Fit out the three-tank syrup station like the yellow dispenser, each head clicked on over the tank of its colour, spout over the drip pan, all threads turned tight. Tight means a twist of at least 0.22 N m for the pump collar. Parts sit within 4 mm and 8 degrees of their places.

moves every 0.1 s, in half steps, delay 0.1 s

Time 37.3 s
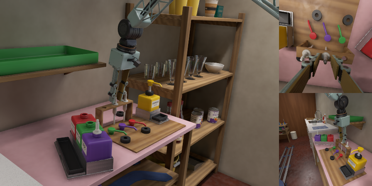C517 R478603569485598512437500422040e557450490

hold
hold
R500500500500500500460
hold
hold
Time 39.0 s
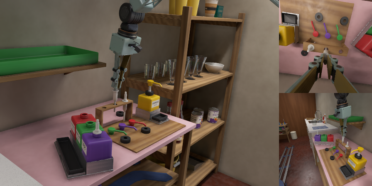C517 R478579569484598513437500422011e563438484

R495414481
R489436463
R483466435
R476486412
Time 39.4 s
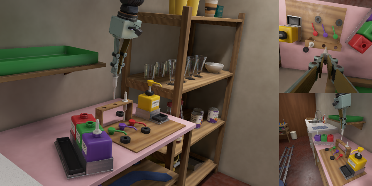C517 R477565563484598513437500422011e565432479

R473498399
R474498398
R475500400
R473500399
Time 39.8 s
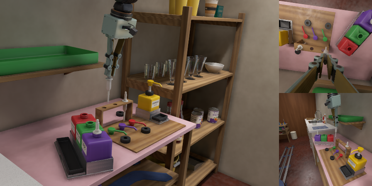C517 R471565539484598514437501422011e563422463

R473500399
R474500398
R474498398
R473498399
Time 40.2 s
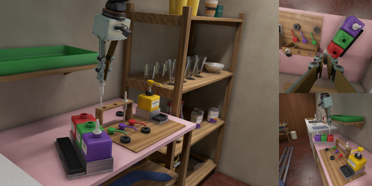C517 R465565517484598514437501422011e560417451

R475498403
R477500410
R483512435
R490522461
